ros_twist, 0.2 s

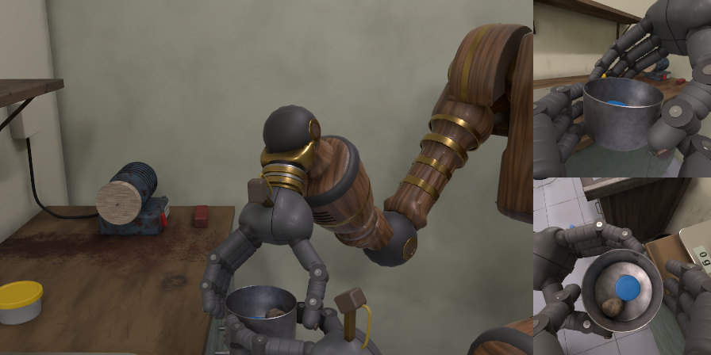R 696 -191 904, 55 33 -77, 50 -87 -1, 98, tips 0 -59 145, 23 57 147, 0 57 147, -23 57 146. L 699 -182 887, 7 -100 3, -100 -7 0, 78, tips 0 47 145, 23 -47 146, 0 -48 146, -23 -39 146. Camera 1079 216 1228, -67 -69 -28, -72 69 -1

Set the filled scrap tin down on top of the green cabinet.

right_twist: {linear: {x: 0.000, y: 0.000, z: 0.000}, angular: {x: 0.00, y: 0.00, z: 0.00}}
right_gripper: {position: 0.094}
right_thumb: {thumb_x: 0.000, thumb_y: 0.016, thumb_z: 0.001}
right_index: {index_x: 0.000, index_y: -0.017, index_z: 0.000}
right_middle: {middle_x: 0.000, middle_y: -0.017, middle_z: 0.000}
right_ring: {ring_x: 0.000, ring_y: -0.018, ring_z: 0.002}
left_twist: {linear: {x: 0.000, y: 0.000, z: 0.000}, angular: {x: 0.00, y: 0.00, z: 0.00}}
left_gripper: {position: 0.062}
left_thumb: {thumb_x: 0.000, thumb_y: 0.000, thumb_z: 0.000}
left_index: {index_x: 0.000, index_y: 0.000, index_z: 0.000}
left_middle: {middle_x: 0.000, middle_y: 0.000, middle_z: 0.000}
left_ring: {ring_x: 0.000, ring_y: 0.000, ring_z: 0.000}
